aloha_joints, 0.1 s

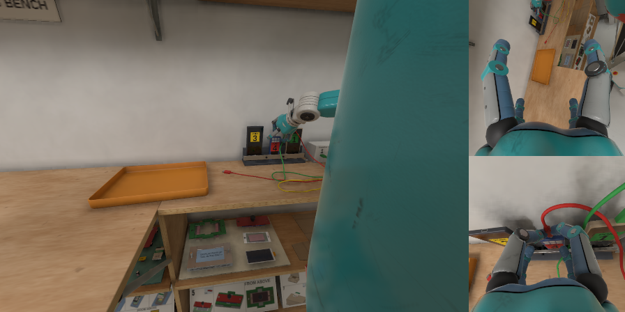R joints -39 72 27 105 26 -41 -146, 339 -749 146, 63 -57 -53, -67 -7 -74, 36, tips 0 -8 121, 16 0 122, 0 41 123, -41 0 123. L joints 73 45 -20 122 -77 76 -89, 343 41 443, 6 -83 -55, -100 -2 -9, 126, tips 0 73 123, 73 0 123, 0 -73 123, -73 0 123. Torso joints 468. Base. Head -57 20. Camera 126 -78 282, 51 -79 -34, -84 -54 0
[1.267, 0.783, -0.351, 2.125, -1.347, 1.331, -1.555, 1.00, 0.000, 0.073, 0.123, 0.073, 0.000, 0.123, 0.000, -0.073, 0.123, -0.073, 0.000, 0.123, -0.684, 1.259, 0.469, 1.831, 0.457, -0.721, -2.546, 0.28, 0.000, -0.008, 0.121, 0.016, 0.000, 0.122, 0.000, 0.041, 0.123, -0.041, 0.000, 0.123, 0.468, 0.000, 0.000, 0.000, -1.001, 0.350]

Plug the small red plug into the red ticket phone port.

[1.269, 0.782, -0.353, 2.123, -1.348, 1.331, -1.555, 1.00, 0.000, 0.073, 0.123, 0.073, 0.000, 0.123, 0.000, -0.073, 0.123, -0.073, 0.000, 0.123, -0.669, 1.251, 0.444, 1.818, 0.443, -0.712, -2.542, 0.16, 0.000, -0.001, 0.117, 0.000, 0.000, 0.113, 0.000, 0.041, 0.123, -0.041, 0.000, 0.123, 0.468, 0.000, 0.000, 0.000, -1.000, 0.350]
